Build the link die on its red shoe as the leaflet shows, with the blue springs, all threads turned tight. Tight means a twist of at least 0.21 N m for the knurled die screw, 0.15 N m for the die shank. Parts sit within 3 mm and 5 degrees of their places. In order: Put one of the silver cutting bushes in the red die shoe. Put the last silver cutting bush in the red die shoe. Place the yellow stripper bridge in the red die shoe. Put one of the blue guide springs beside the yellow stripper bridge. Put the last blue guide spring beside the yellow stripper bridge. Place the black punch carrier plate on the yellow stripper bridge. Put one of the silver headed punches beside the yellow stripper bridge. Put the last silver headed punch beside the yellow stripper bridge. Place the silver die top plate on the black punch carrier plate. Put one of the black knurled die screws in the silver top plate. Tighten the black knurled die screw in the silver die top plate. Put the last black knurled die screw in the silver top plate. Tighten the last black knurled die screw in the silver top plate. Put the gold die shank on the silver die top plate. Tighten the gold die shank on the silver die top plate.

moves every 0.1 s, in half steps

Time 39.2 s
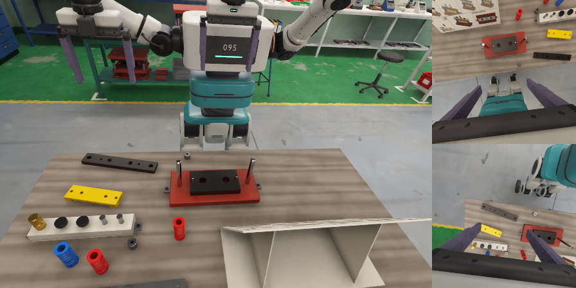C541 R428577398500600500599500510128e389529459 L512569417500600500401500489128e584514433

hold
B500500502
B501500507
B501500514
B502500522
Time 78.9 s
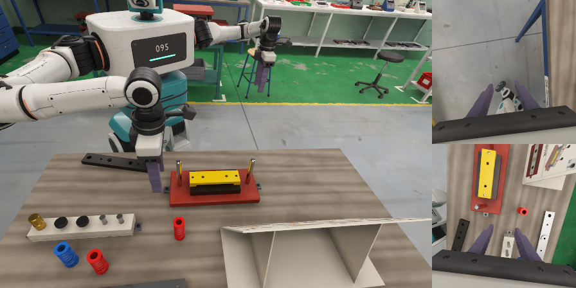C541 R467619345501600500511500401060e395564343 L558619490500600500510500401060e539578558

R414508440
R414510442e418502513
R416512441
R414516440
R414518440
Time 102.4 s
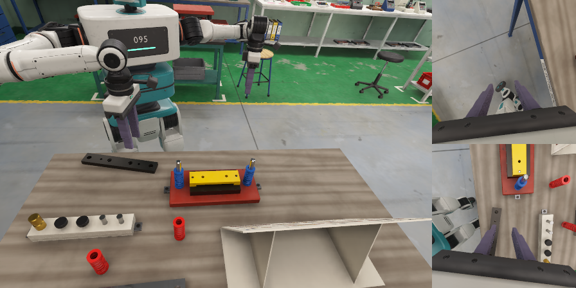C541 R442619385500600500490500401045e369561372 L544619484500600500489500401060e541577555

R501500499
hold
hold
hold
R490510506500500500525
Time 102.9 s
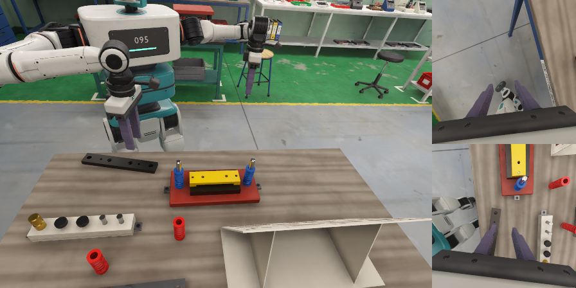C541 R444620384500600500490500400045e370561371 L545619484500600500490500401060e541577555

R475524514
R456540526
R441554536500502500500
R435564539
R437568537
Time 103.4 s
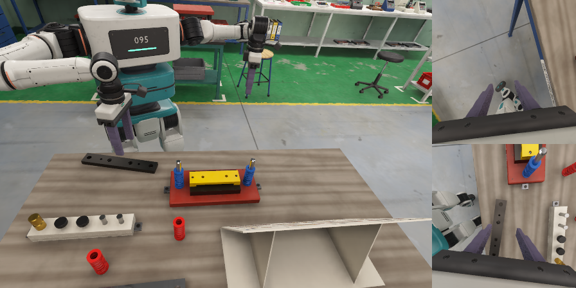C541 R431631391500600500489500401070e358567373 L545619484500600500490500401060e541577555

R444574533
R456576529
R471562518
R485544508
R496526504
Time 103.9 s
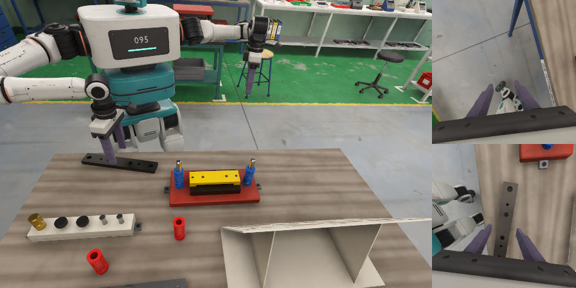C541 R421649397500600500489500401070e349575375 L545619484500600500490500401060e541577555

R499512501
R501504499
hold
hold
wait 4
R500498500
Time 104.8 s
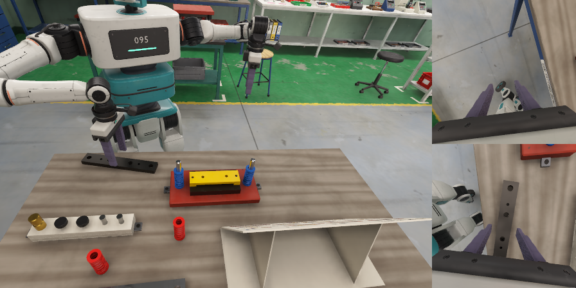C541 R421651397500600500489500401070e349576375 L545619484500600500490500401060e541577555

hold
hold
hold
R500518500
R501536499e506512500
R500544500e506514500
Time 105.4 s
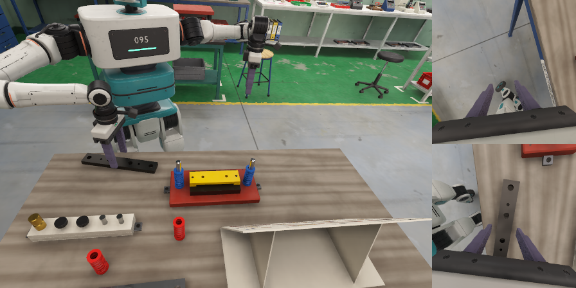C541 R421654397500600500489500401070e350577375 L545619484500600500490500401060e541577555

R499540501e504516502
R499524499e501510501
hold
R500500500
hold
R499500501500500500464
hold
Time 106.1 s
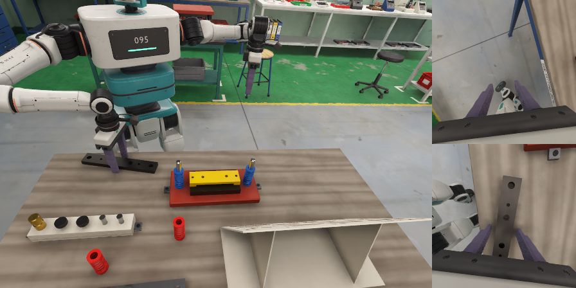C541 R421660397500600500489500401070e350579376 L545619484500600500490500401060e541577555

hold
hold
hold
hold
R500498500
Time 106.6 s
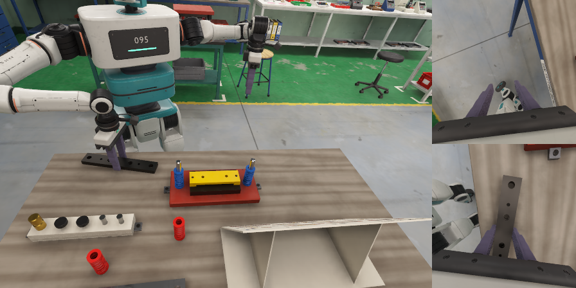C541 R421660397500600500489500401045e350579376 L545619484500600500490500401060e541577555

R500484500
R500464500
R504428499
R504394499
R503384500
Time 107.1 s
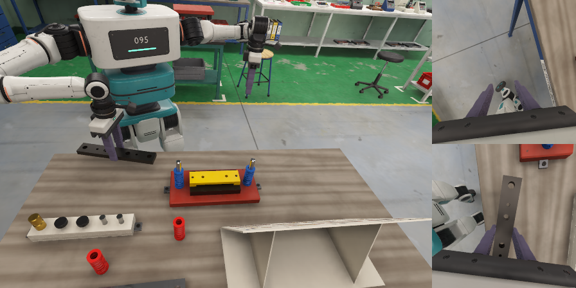C541 R421647397500600500489500401045e349574375 L545619484500600500490500401060e541577555

R501388499
R501392499e500450500
R501398499e501450501
R503420500e504460502
R503446500e503478500
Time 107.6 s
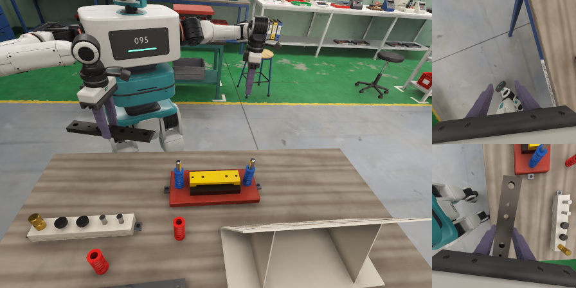C541 R421620397500600500489500401045e350562375 L545619484500600500490500401060e541577555

R501470499e500488500
Re500496500
hold
hold
B502500501
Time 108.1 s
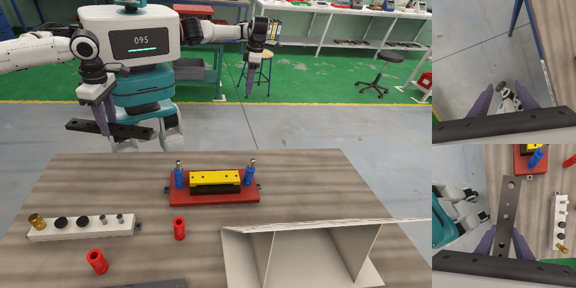C541 R421619397500600500489500401045e350561375 L545619484500600500490500401060e541577555

B510500509
B524501524
R504492499 L503502500 B539501539
B548502548
B551502550
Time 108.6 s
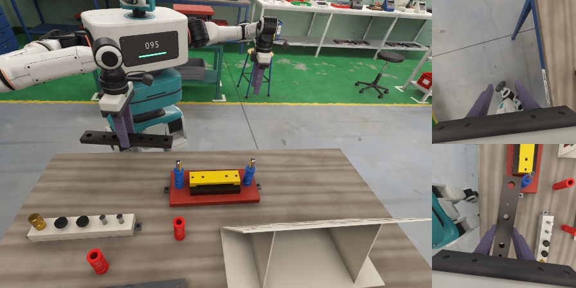C541 R439619385500600500500500400045e371561356 L553619485500600500500500400060e541577555

R501492501 B546502545
B534501534
B517501518
R493488504 L497498503
R491488505
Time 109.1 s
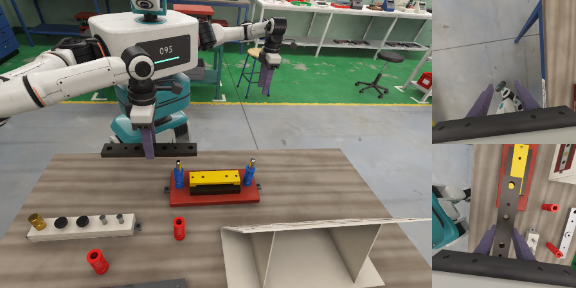C541 R458619375500600500510500401045e394561339 L561619486500600500510500401060e542577554

hold
hold
hold
L499500501
hold
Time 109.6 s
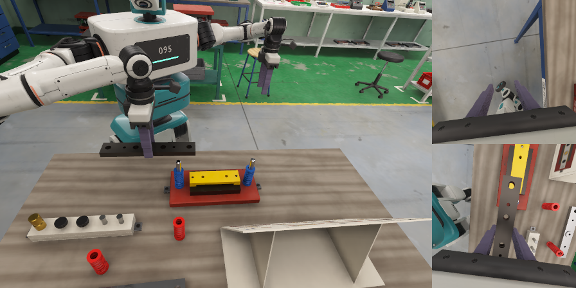C541 R458619375500600500510500400045e393561339 L561619486500600500510500401060e542577555

hold
R501490501
R513480502
R530470500
R561468499
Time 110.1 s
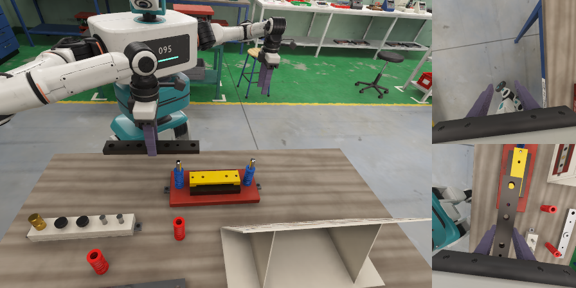C541 R462616375499600500510500400045e396560339 L561619486500600500510500401060e542577554

R589474498
R603482499
R606488499
R606494499
R605498498500498497500
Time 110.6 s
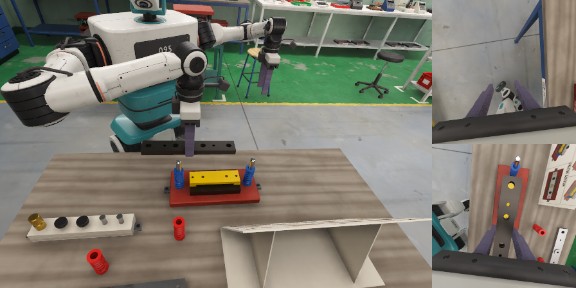C541 R491615375499600500510501401045e422558342 L561619486500600500510500401060e542577554

R601506499
R595512499
R567518500
R537518499
R513510499
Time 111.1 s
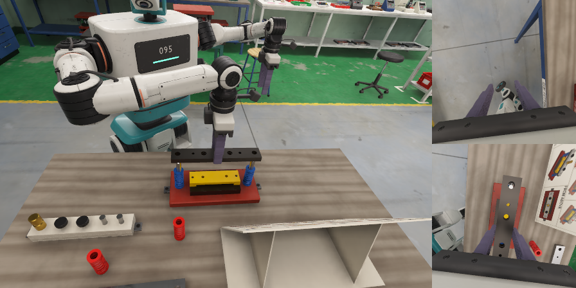C541 R509621374500600500511501401045e439561348 L561619486500600500510500401060e542577554

R503500500499500499500
R499496501
hold
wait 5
R497488503
hold
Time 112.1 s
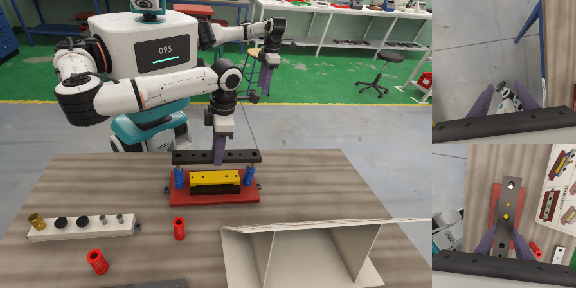C541 R509622374500600500511500401045e439561348 L561619486500600500510500401060e542577554

hold
hold
R497498500
R497506500
R497514500
R500518500
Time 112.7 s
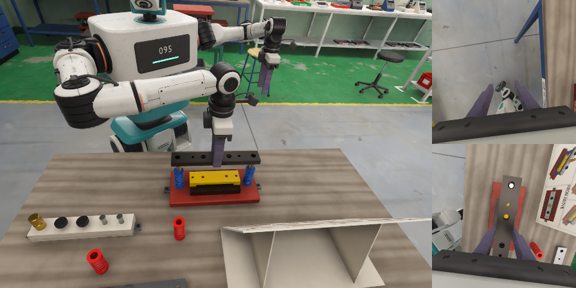C541 R508624374500600500511500401045e438563348 L561619486500600500510500401060e542577554

R497528500
R496534501
R496528501
R496522501
R496510501
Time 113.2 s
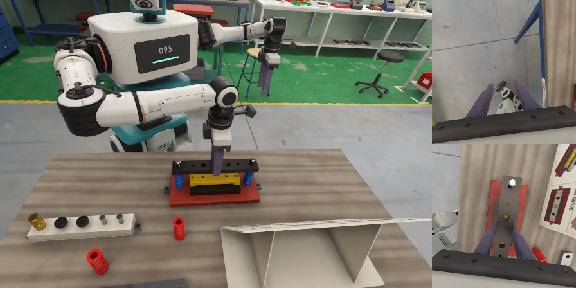C541 R509634374500600500511500401045e438567347 L561619486500600500510500401060e542577554

hold
hold
R499490501500500500500
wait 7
R499498501500500500513
hold
hold
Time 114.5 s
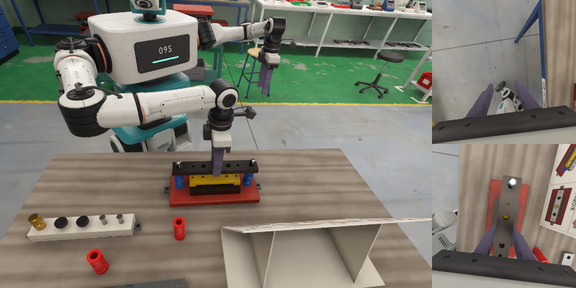C541 R509634374500600500511500401054e438568348 L561619486500600500510500401060e542577554

hold
R499500499
R497488500
R496470501
R492452497
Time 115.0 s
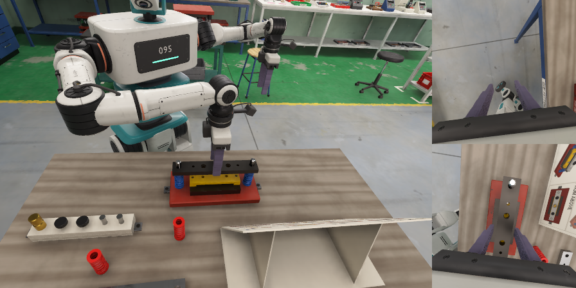C541 R508631374501600500511500401058e438566347 L561619486500600500510500401060e542577554

R481446490500500503478
R459452475
R437466462500500500500
R421482453
R414492448
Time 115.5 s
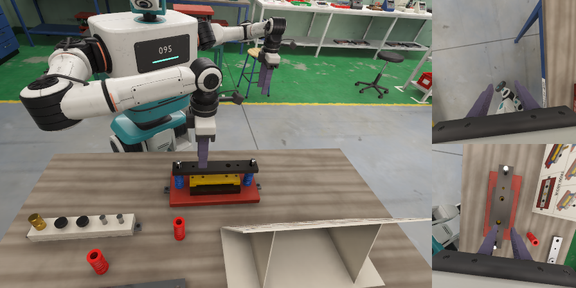C541 R495620367501600500511500401036e425561342 L561619486500600500510500401060e542577554

R414502448
R414508448
R414512448
R414516448
R414520448
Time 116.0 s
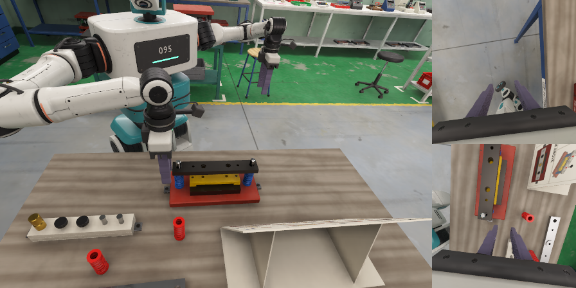C541 R472622352501600500511500401036e398565338 L561619486500600500510500401060e542577555

R415524450
R418528450
R419532451e419508521
R423540456e425506524
R432546459
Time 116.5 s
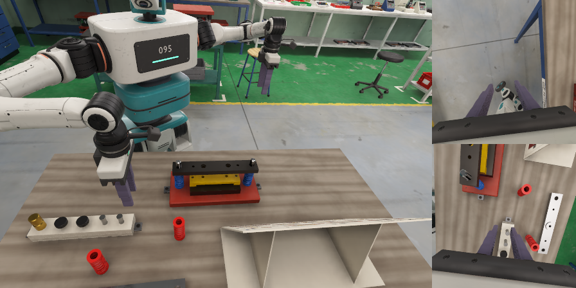C541 R451629340500600500511500401036e374568343 L561619486500600500510500401060e542577555

R454542472
R475532484
R492520494
R497510497
hold
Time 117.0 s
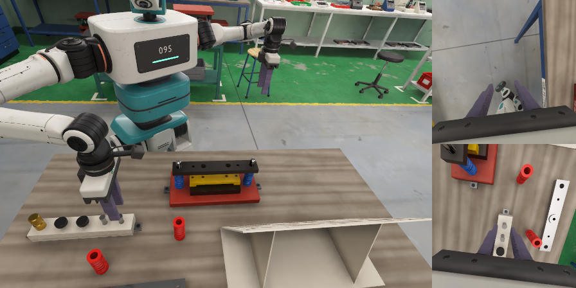C541 R442638335500600500511500401036e368570346 L561619486500600500510500401060e542577555

R500502500
hold
hold
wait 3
R501500499
hold
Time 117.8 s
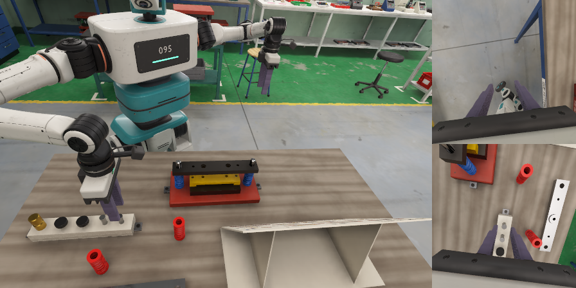C541 R443639334500600500511500401036e368570346 L561619486500600500510500401060e542577554

hold
R500502500
R503514500
R503526500
R501530499
R501528499
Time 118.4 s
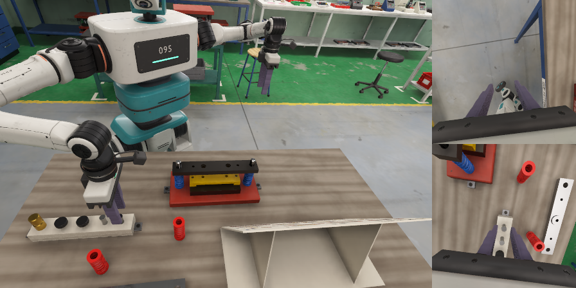C541 R443642334500600500511500401036e369571346 L561619486500600500510500401060e542577554

R500518500
R500506500
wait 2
R500498500500500500464
hold
R500500500
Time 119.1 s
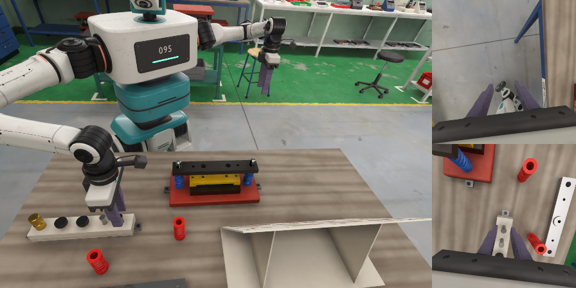C541 R443645334500600500511500401033e369572345 L561619486500600500510500401060e542577554

hold
hold
hold
R500492500
R500476500
R501452501
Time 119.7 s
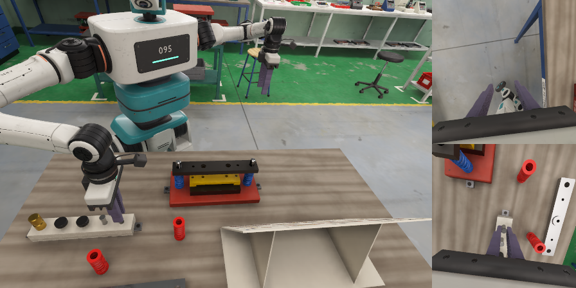C541 R443643334500600500511500401015e369571346 L561619486500600500510500401060e542577554

R503432503
R516424509
R540428521
R560438532e561474478
R574448538
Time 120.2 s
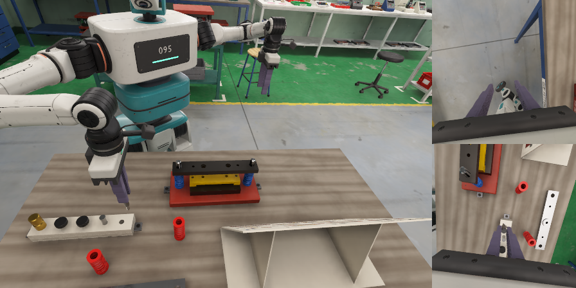C541 R451625339500600500511500401015e377566342 L561619486500600500510500401060e542577554

R581456543
R585462548
R588468548
R588472548
R588476548
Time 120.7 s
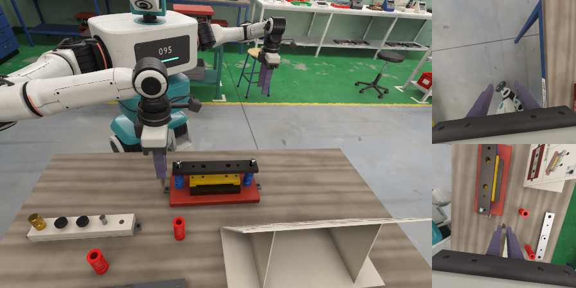C541 R474614351499600500511500401015e402561339 L561619486500600500510500401060e543578554

R588478548
R591482548
R591484548
R589488549
R590494551
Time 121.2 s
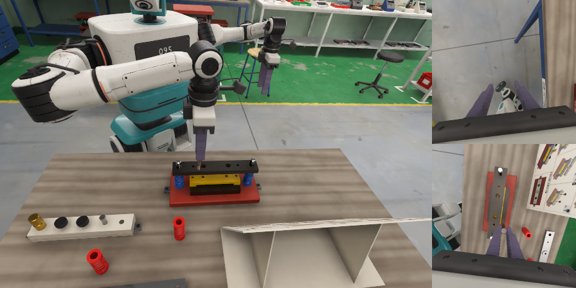C541 R499610365499600500511500401015e428557344 L561619486500600500510500401060e543578554

R589500546
R585508545
R567518537
R540526521
R517524507
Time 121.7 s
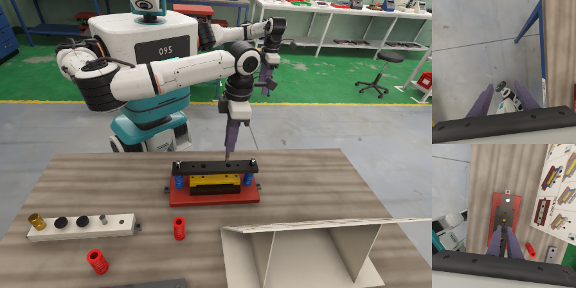C541 R518613375499600500511500401015e447557354 L561619486500600500510500401060e543578554

R504516502
R500508500
hold
R500500500
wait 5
R501502499
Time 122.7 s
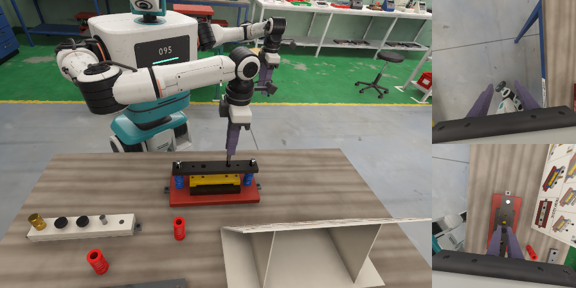C541 R519615375500600500511500401015e447558354 L561619486500600500510500401060e543578554

R501506499
R501508499
R501510499
R500512500
R500512500
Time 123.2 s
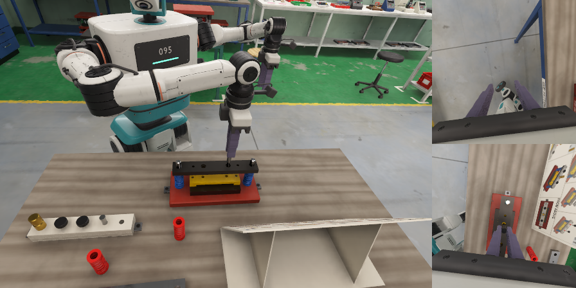C541 R519618375500600500511500401015e447559354 L561619486500600500510500401060e543578554

R500510500
R500510500
R500510500
R500512500
R500512500
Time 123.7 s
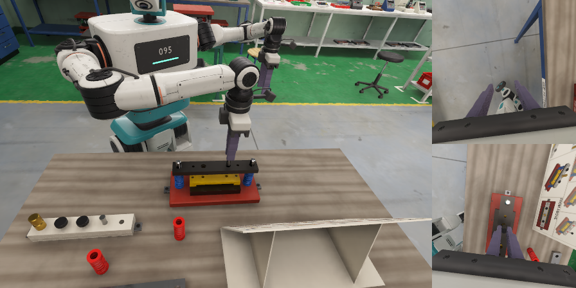C541 R519621375500600500511500401015e447561354 L561619486500600500510500401060e543578554

R500510500
R500510500
R500512500
R500512500
R500510500
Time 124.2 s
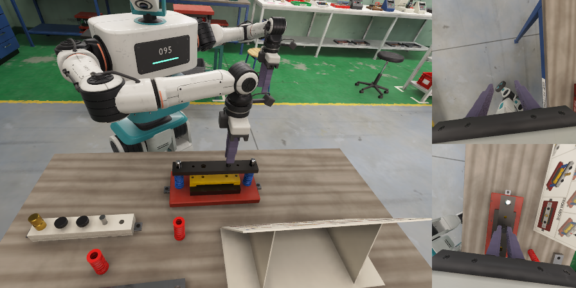C541 R519624375500600500511500401015e447563354 L561619486500600500510500401060e543578554

R500510500
R500510500
R500512500
R500512500
R500510500
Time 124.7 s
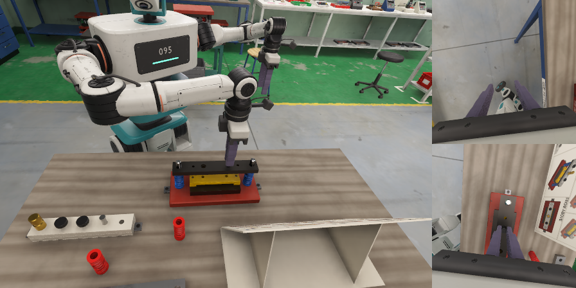C541 R519627375500600500511500401015e447564353 L561619486500600500510500401060e543578554

R499510501
R499512501
R500512500
R500512500
R500510500
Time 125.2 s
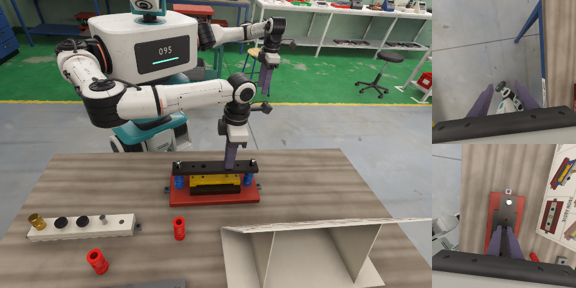C541 R519630375500600500511500401015e447566353 L561619486500600500510500401060e543578554

hold
hold
R500500500500500500515
hold
hold
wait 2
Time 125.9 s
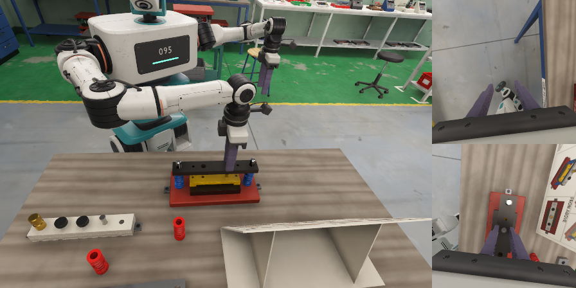C541 R519631375500600500511500401030e447566353 L561619486500600500510500401060e543578554

hold
hold
R499490499
R499474499500500500506
R485464492
R459464481
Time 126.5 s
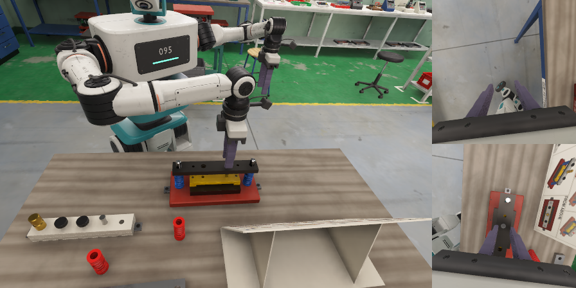C541 R516625374500600500511500401036e446564352 L561619486500600500510500401060e543578554

R432472469e437484462
R415482458e419486457
R405492453
R401500452
R402504453
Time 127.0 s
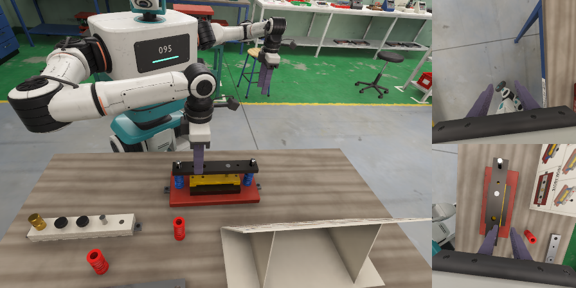C541 R495622363501600500511499401036e423562342 L561619486500600500510500401060e542577555

R402506453
R399508453
R401512452
R402514453
R404518455
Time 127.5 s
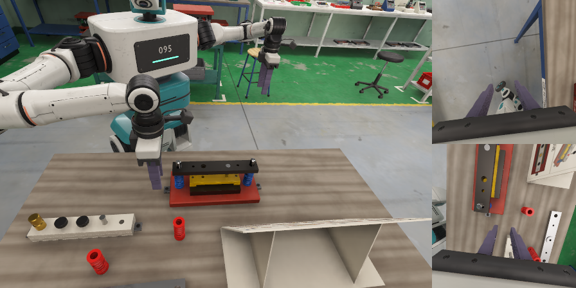C541 R465625349501600500511500401036e394565339 L561619486500600500510500401060e542577555

R405520453
R405524453
R406528455
R408534456
R418542458
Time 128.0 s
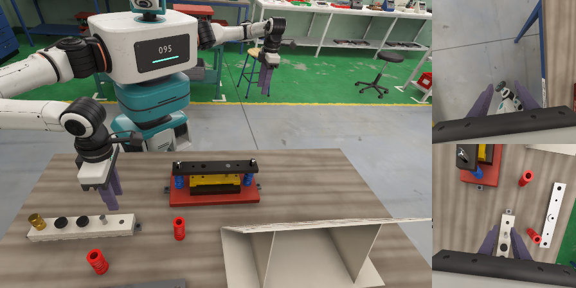C541 R440633337500600500511500401036e367569346 L561619486500600500510500401060e542577555

R431552468
R456554478
R481550490
R495536497
R500520500
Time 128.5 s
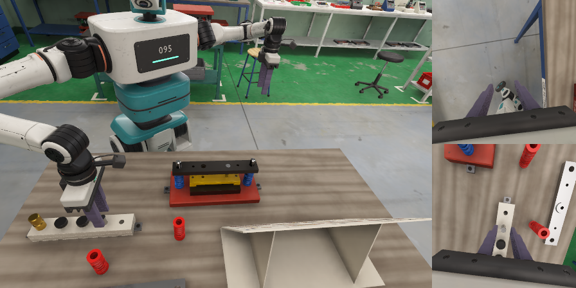C541 R432645333500600500511500401036e359571351 L561619486500600500510500401060e542577555

hold
hold
R501500499500500500464
hold
hold
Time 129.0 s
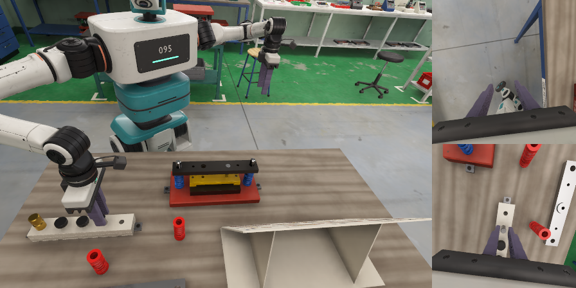C541 R432645333500600500511500401016e359571351 L561619486500600500510500401060e542577555

hold
hold
R500488500
R500472500
R501448501
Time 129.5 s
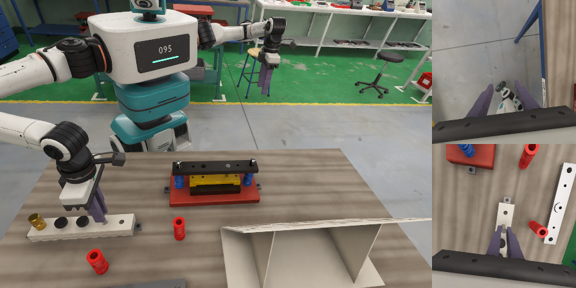C541 R432641333500600500511500401015e359571351 L561619486500600500510500401060e542577555

R503428503
R519422512e518480490 Le501500499
R545428527
R566438538
R576450547
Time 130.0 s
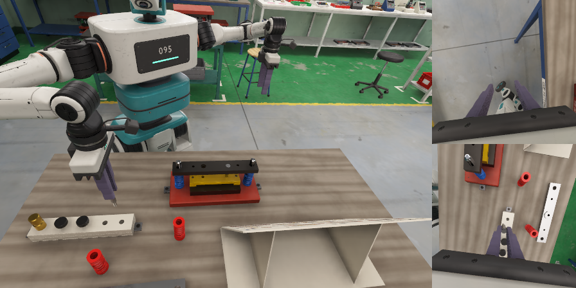C541 R441624338500600500511500401015e367566347 L561619486500600500510500401060e542577554

R582458550
R586464552
R589468552
R589472552e596472485
R589476552
